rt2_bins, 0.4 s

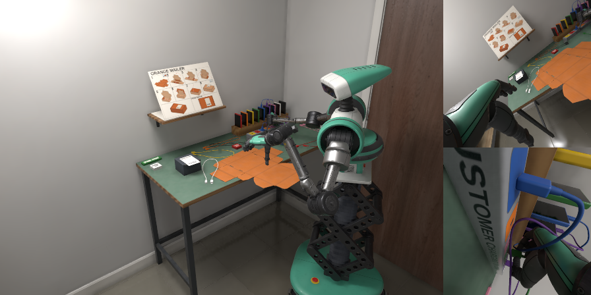R 531 -691 906, -50 -75 -42, 82 -58 5, 3, tips 17 34 106, 18 59 108, 7 45 63, -11 43 56, -22 42 50. L 369 341 1129, 24 -13 -96, -84 46 -27, 96, tips 15 12 123, 21 -106 124, 4 -106 125, -13 -107 122, -28 -104 102. Base. Camera -9 1571 1763, 38 -83 -42, -92 -40 -4

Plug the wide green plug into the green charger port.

0 127 127 127 128 128 128 255 128 129 127 128 127 127 128 128 128 128 128 128 128 128 128 128 128 128 128 128 128 0 128 128 128 128 128 128 128 128 128 128 128 128 128 128 128 128 128 128
